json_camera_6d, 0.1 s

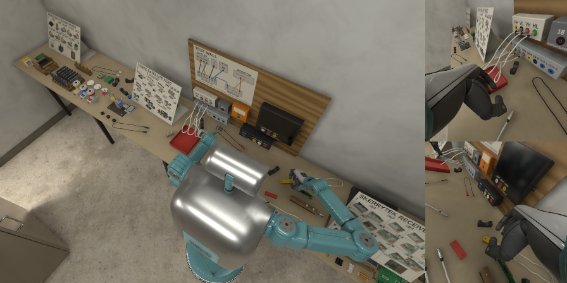R 426 220 1328, -26 51 82, 3 -84 54, 10, tips 18 29 106, 18 65 108, 6 43 74. L -30 -24 1525, 32 26 91, 79 47 -41, 10, tips 18 -29 106, 17 -66 108, 7 -43 74. Base. Camera 1418, 1 -54 -84
{"right": {"position": [0.426, 0.220, 1.328], "rotation": [-0.965, -0.162, -0.207, 0.027, -0.844, 0.536], "gripper": 0.010, "thumb": [0.018, 0.029, 0.106], "index": [0.018, 0.065, 0.108], "middle": [0.006, 0.043, 0.074]}, "left": {"position": [-0.030, -0.024, 1.525], "rotation": [0.529, -0.847, 0.053, 0.786, 0.466, -0.407], "gripper": 0.010, "thumb": [0.018, -0.029, 0.106], "index": [0.017, -0.066, 0.108], "middle": [0.007, -0.043, 0.074]}, "base": [0.000, 0.000, 0.000]}

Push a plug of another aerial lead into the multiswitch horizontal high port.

{"right": {"position": [0.426, 0.220, 1.328], "rotation": [-0.965, -0.163, -0.207, 0.027, -0.844, 0.536], "gripper": 0.010, "thumb": [0.018, 0.029, 0.107], "index": [0.018, 0.065, 0.107], "middle": [0.006, 0.043, 0.074]}, "left": {"position": [-0.022, 0.018, 1.545], "rotation": [0.339, -0.936, 0.089, 0.916, 0.307, -0.258], "gripper": 0.011, "thumb": [0.018, -0.029, 0.107], "index": [0.017, -0.065, 0.108], "middle": [0.007, -0.043, 0.075]}, "base": [0.000, 0.000, 0.000]}
